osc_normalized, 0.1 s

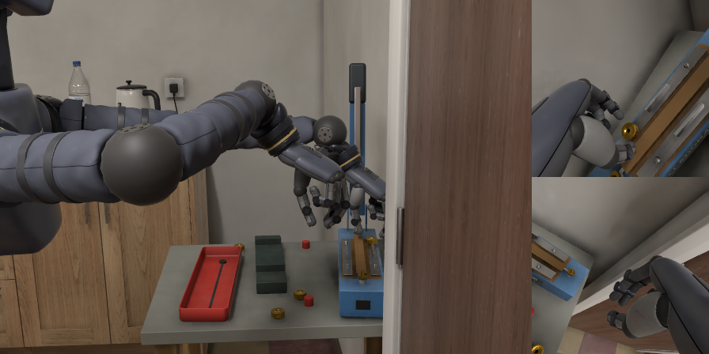R 592 -178 202, 0 0 -100, 97 -24 0, 11, tips 15 34 125, 23 59 125, 7 60 126, -10 40 66, -21 39 60. L 751 54 92, -3 2 -100, -83 56 4, 20, tips 14 -22 125, 15 -72 125, 6 -43 73, -10 -40 63, -21 -39 58. Base. Camera 375 -1163 525, 13 96 -24, 99 -14 -2

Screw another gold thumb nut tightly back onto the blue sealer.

[0.000, 0.000, 0.000, 0.000, 0.000, 0.000, 0.77, 0.000, 0.000, 0.000, 0.000, 0.000, 0.000, 0.000, 0.000, 0.000, 0.000, 0.000, 0.000, 0.000, 0.000, 0.000, -0.087, 0.045, 0.021, 0.005, -0.013, 0.013, 0.61, 0.009, -0.006, -0.002, 0.000, 0.000, 0.000, 0.000, 0.000, 0.000, 0.002, 0.000, 0.011, 0.000, 0.000, 0.000, 0.000, 0.000, 0.000]
